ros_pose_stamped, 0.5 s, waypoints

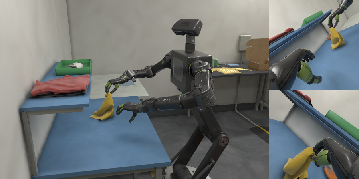R 549 -198 1005, 51 15 -85, 81 26 53, 4, tips 16 41 123, 21 60 125, 4 58 125, -13 54 122, -28 56 109. L 495 161 973, 36 -35 -86, -64 58 -50, 67, tips 15 -6 124, 21 -88 125, 4 -88 125, -12 -89 122, -27 -89 109. Base. Camera 719 1440 1574, -20 -93 -31, -98 22 -1
right_pose: {position: {x: 0.5486, y: -0.1981, z: 1.0050}, orientation: {x: 0.568, y: 0.775, z: 0.221, w: 0.167}}
right_gripper: {position: 0.0035}
right_thumb: {thumb_x: 0.0163, thumb_y: 0.0409, thumb_z: 0.1226}
right_index: {index_x: 0.0208, index_y: 0.0605, index_z: 0.1255}
right_middle: {middle_x: 0.0039, middle_y: 0.0584, middle_z: 0.1248}
right_ring: {ring_x: -0.0128, ring_y: 0.0538, ring_z: 0.1218}
right_little: {little_x: -0.0277, little_y: 0.0560, little_z: 0.1094}
left_pose: {position: {x: 0.4954, y: 0.1609, z: 0.9731}, orientation: {x: -0.389, y: 0.883, z: -0.241, w: 0.099}}
left_gripper: {position: 0.0673}
left_thumb: {thumb_x: 0.0149, thumb_y: -0.0057, thumb_z: 0.1243}
left_index: {index_x: 0.0211, index_y: -0.0878, index_z: 0.1255}
left_middle: {middle_x: 0.0041, middle_y: -0.0882, middle_z: 0.1252}
left_ring: {ring_x: -0.0125, ring_y: -0.0891, ring_z: 0.1218}
left_little: {little_x: -0.0267, little_y: -0.0890, little_z: 0.1092}
base: {forward: 0.0000, left: 0.0000, turn_left: 0.000}

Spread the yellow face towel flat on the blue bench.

right_pose: {position: {x: 0.5231, y: -0.1483, z: 1.0753}, orientation: {x: 0.524, y: 0.802, z: 0.239, w: 0.157}}
right_gripper: {position: 0.0000}
right_thumb: {thumb_x: 0.0162, thumb_y: 0.0485, thumb_z: 0.1198}
right_index: {index_x: 0.0211, index_y: 0.0532, index_z: 0.1230}
right_middle: {middle_x: 0.0040, middle_y: 0.0559, middle_z: 0.1238}
right_little: {little_x: -0.0276, little_y: 0.0560, little_z: 0.1094}
left_pose: {position: {x: 0.4861, y: 0.1889, z: 0.9851}, orientation: {x: -0.311, y: 0.902, z: -0.282, w: 0.098}}
left_gripper: {position: 0.0675}
left_thumb: {thumb_x: 0.0150, thumb_y: -0.0054, thumb_z: 0.1240}
left_index: {index_x: 0.0210, index_y: -0.0882, index_z: 0.1250}
left_middle: {middle_x: 0.0040, middle_y: -0.0879, middle_z: 0.1252}
left_ring: {ring_x: -0.0125, ring_y: -0.0887, ring_z: 0.1218}
left_little: {little_x: -0.0280, little_y: -0.0913, little_z: 0.1081}
